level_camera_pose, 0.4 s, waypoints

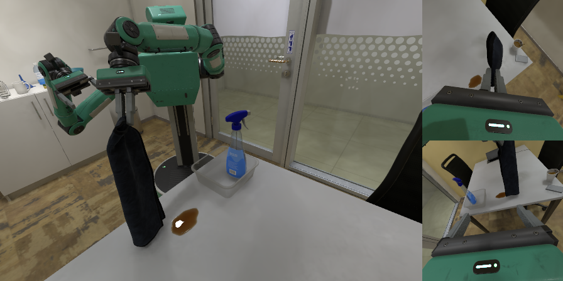R -461 219 719, 75 43 -49, -60 16 -78, 110. L -207 189 426, 4 77 -63, -100 1 -5, 8. Camera 1322, -3 51 86, 100 6 0
R385555430575543451440516422110 L448547356504577437400501495008

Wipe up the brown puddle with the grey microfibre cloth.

R385555430575543451440515421110
